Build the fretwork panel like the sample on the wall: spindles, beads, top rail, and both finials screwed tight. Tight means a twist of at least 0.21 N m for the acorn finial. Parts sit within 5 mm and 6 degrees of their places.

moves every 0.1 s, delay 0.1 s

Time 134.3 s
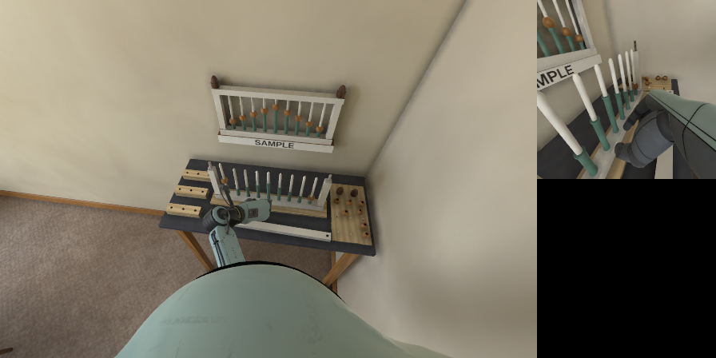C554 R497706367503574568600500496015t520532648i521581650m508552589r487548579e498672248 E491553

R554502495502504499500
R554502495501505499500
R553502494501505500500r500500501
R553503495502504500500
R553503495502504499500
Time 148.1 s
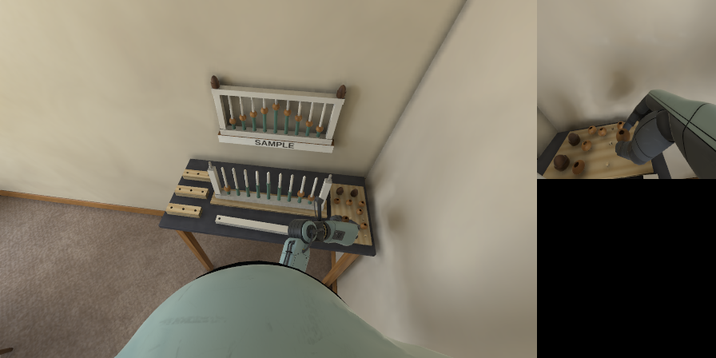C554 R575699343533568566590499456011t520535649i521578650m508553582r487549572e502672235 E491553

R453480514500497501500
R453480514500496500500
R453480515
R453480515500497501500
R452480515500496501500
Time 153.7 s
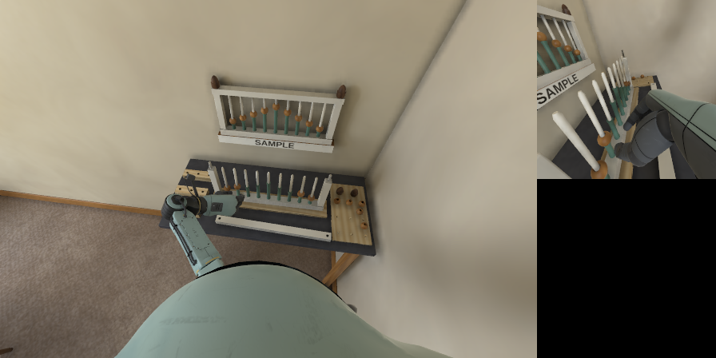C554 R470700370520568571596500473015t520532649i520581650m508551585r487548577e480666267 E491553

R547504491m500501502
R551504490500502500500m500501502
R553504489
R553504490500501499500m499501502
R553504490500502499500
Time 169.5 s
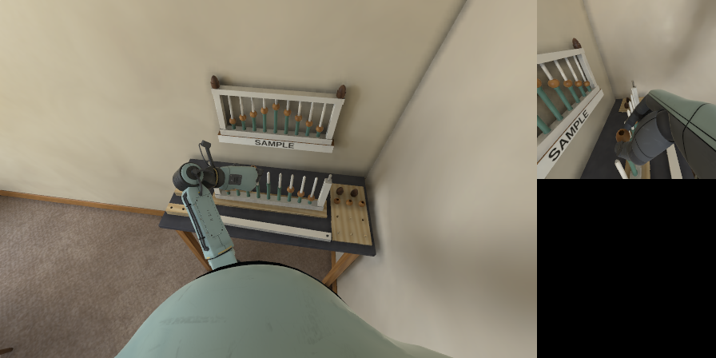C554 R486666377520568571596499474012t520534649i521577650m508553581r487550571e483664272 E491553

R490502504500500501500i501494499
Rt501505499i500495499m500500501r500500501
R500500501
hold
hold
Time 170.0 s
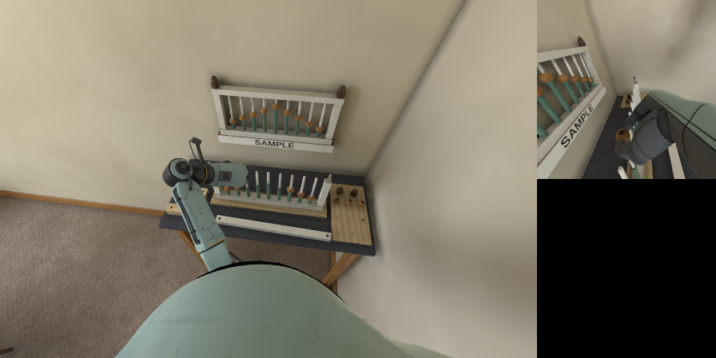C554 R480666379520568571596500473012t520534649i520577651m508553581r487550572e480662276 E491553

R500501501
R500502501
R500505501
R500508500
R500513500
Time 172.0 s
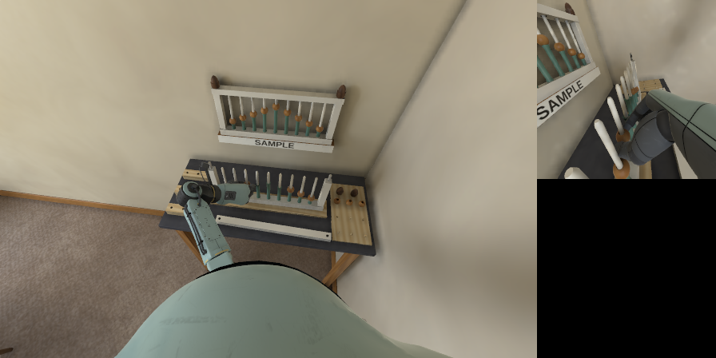C554 R480695380519568571596500473013t520533649i521579651m508553581r487550572e483665271 E491553

R500500497t500499500
R496499484t500497500i499503500
R493497471
R498497471499498499500t500499500m500500502r500499502
R508499480499495499500m500499504r500499505
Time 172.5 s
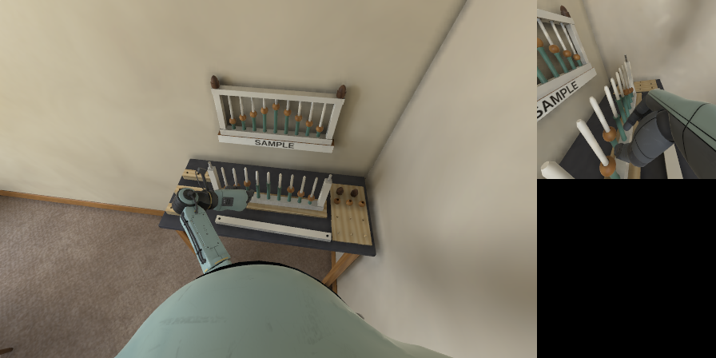C554 R478694371519568571597500474018t520530649i520581651m508553582r487549572e484667266 E491553

R527502487497491500500t500501500i500499500m500498505r500499505
R544503491496488500500i500499499m500499504r500500504
R552504492496487500500
R554505491497487499500m499501502r500500502
R553506491498488499500
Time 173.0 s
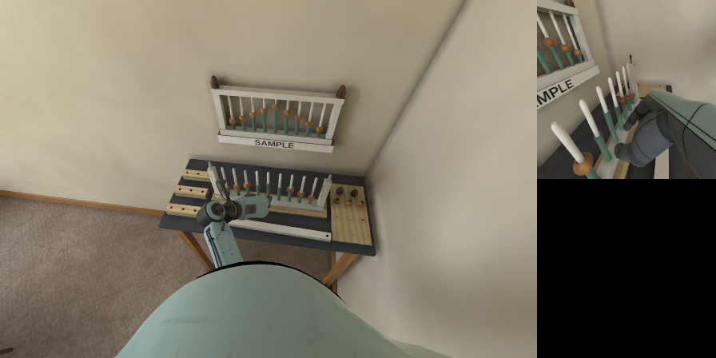C554 R497696365505573568600499494016t520531649i520581650m508551587r487548579e497672249 E491553

R551506491498489499500m500501502
R549506492497490499500
R547506493498491499500
R545506493498492499500
R544506494498493499500
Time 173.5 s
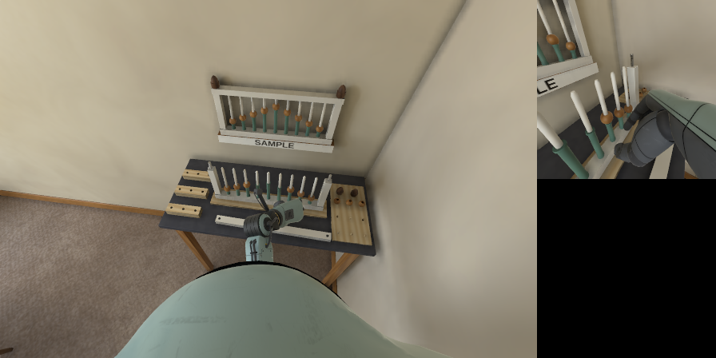C554 R524700360492576564599498515017t520531649i520581650m508552589r487548580e503672232 E491553

R544507495498493499500
R544507497498493499500
R544507499498493500500
R546507501498493500500
R549508504498492499500
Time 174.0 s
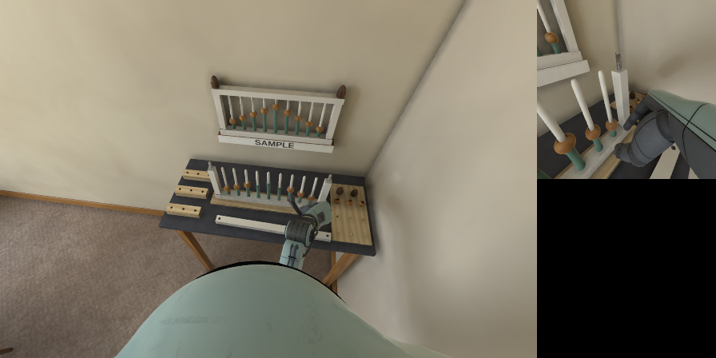C554 R548703358482579559595499530017t520531649i520581650m508552589r487548580e501672231 E491553

R551508509498492499500
R551509515497492499500
R547510522497493499500
R540509527498495499500
R529509525499497499500
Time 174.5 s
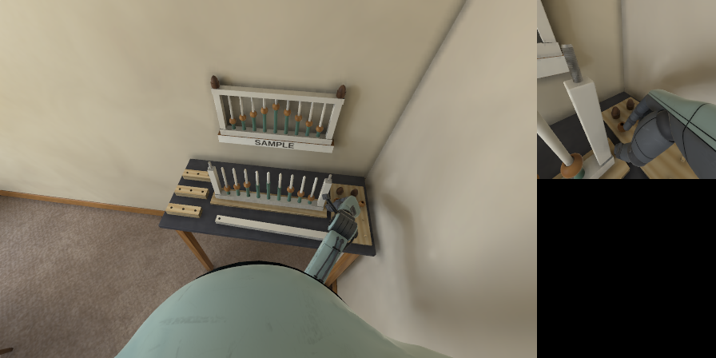C554 R574708366474581552590500544017t520531649i520581650m508552589r487548580e511671249 E491553

R516512516499498499500
R506512507
R501506503
hold
hold
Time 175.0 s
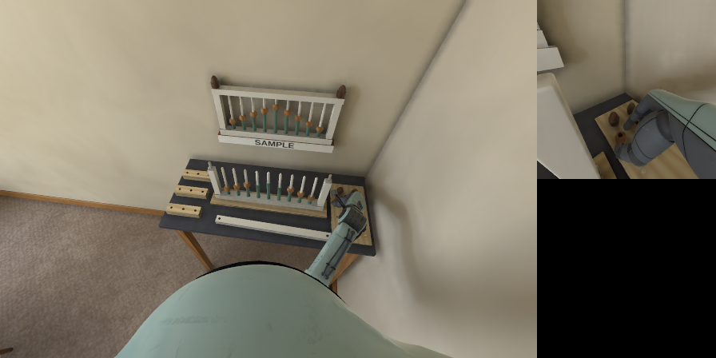C554 R581713373473582551588500547017t520531649i520581650m508552589r487548580e519669258 E491553

hold
hold
hold
hold
hold
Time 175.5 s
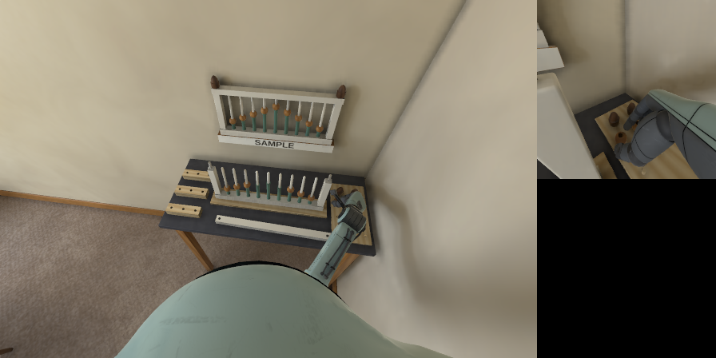C554 R581713373473582551589500547017t520531649i520581650m508552589r487548580e519669258 E491553

R502507506t500499499i500501500
R504513511t500497499i500503500
R504515510
R503515505
R501511501
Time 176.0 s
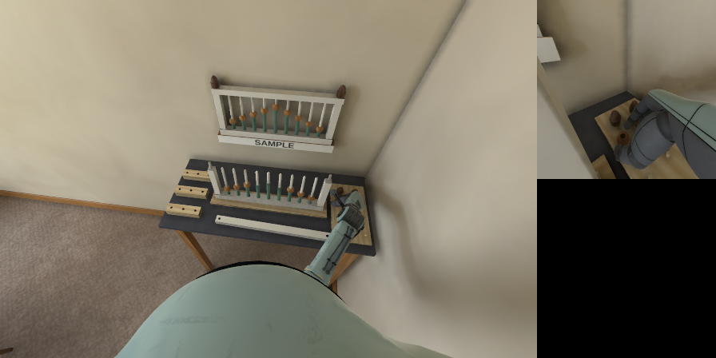C554 R582719376473582550588500547020t520529648i520584650m508552589r487548580e521668261 E491553

R500506499
R500503500
hold
hold
hold
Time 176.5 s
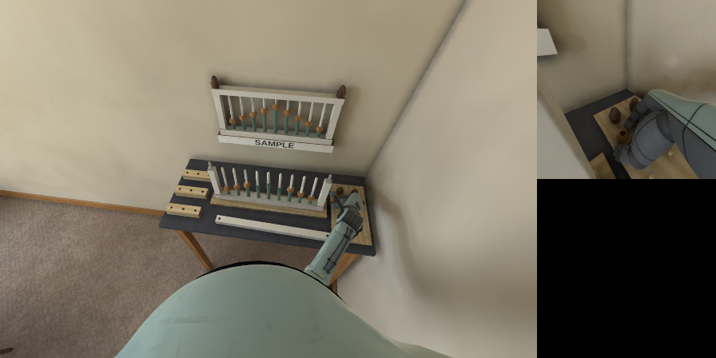C554 R583721377473582551588500547021t520528648i520584650m508552589r487548580e521668262 E491553

R499501499t500501500i500499500
Rt500504500i500496500
R500501500
Ri500496500
Rt499503500i500496500
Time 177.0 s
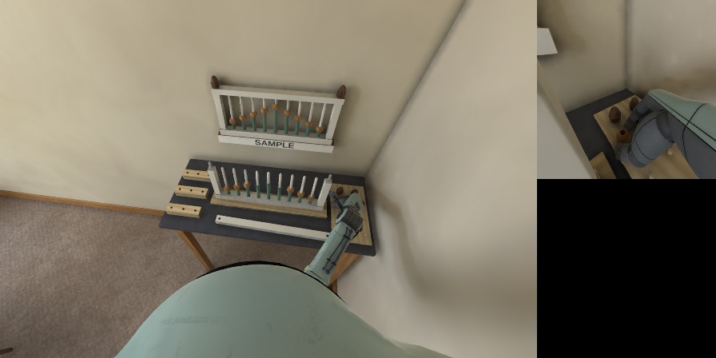C554 R583721377474582551588500547016t520532648i520581650m508552589r487548580e521668262 E491553

Ri500496500
Rt499503500i500495500
R500498500t500501500i501498499r500500499
R500486500t500503499i501496498m500500496r500500497
R499474499t500503499i500498499r500500496
R495473494500502500500t501504499i500497500m500500496r500500496
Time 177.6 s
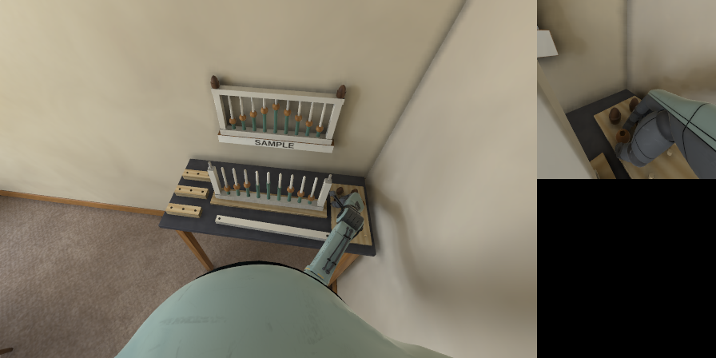C554 R582719376474582550589500547014t520532648i521577650m508553588r487548578e521668261 E491553

R490479489500503500500m500500497r500501497
R483479481500505500500m500500497
R477476474500507500500
R471473471500508500500
R468471472500508500500t500504500i500496499m500500499r500500499
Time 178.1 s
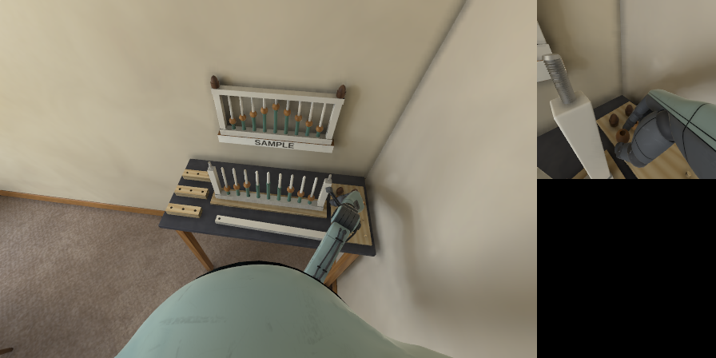C554 R576705368478582553592500539013t520533648i521578650m508553583r487549574e513671252 E491553

R467471475500508501500t500505500i500495499m500500498r500501498
R465472479500508501500t500505499i501495499
R462472486500507501500i501495499
R460471492500506500500t501506499r500500499
R459472501500506500500
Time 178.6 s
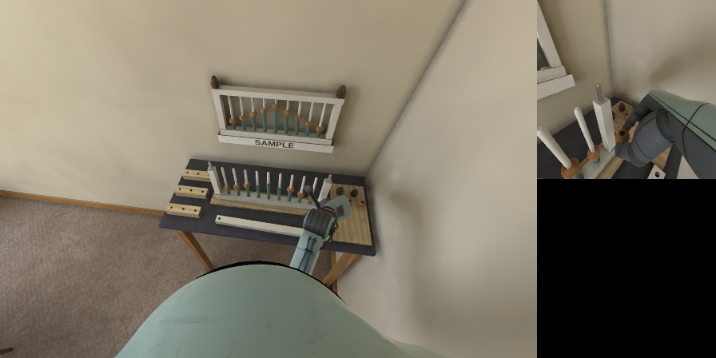C554 R557689355487582556597500523013t520533648i521577650m509553581r487550572e503672238 E491553

R458474509500506501500
R458476516500507501500
R459477520499508501500
R459478524499510501500
R459479527500512500500
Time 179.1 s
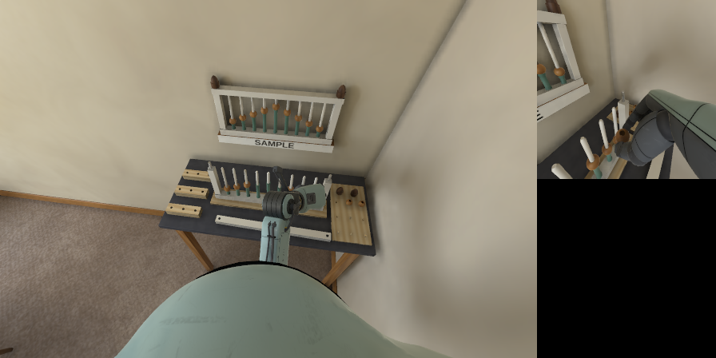C554 R535675360495582557600499509012t520534649i521577650m509553581r487550571e503672246 E491553

R460481528500512500500
R464484528499512501500
R473491522499510501500
R483497514500506500500
R493500506500502500500
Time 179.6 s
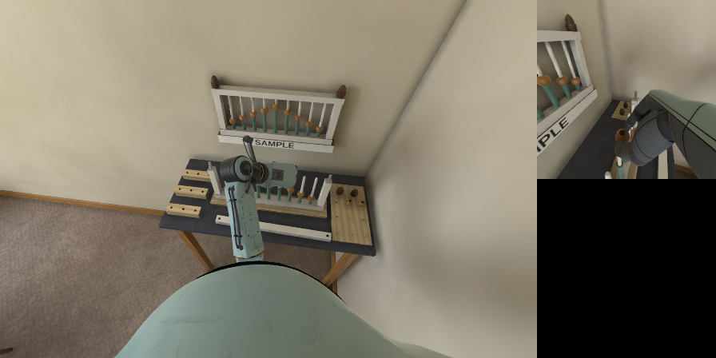C554 R517666373509582557599500486012t520534649i521577650m509553581r487550571e496667270 E491553

Rt500504499i500496499
Rr500500501
Rm500500501
hold
R500505501
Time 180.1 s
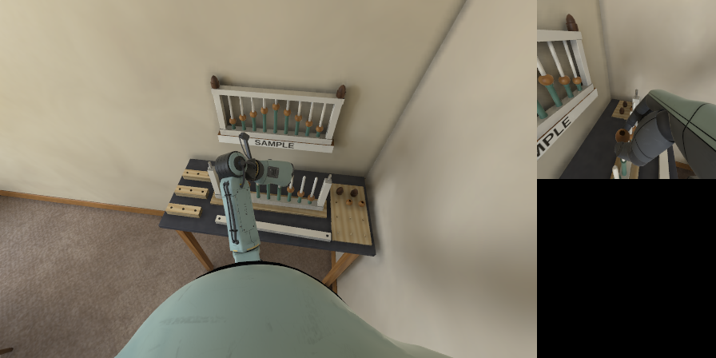C554 R515666375510582557599499484013t520533649i520578650m509553581r487550572e495666272 E491553

R500510500
R501513500
R500515500
R500521500
R500527500
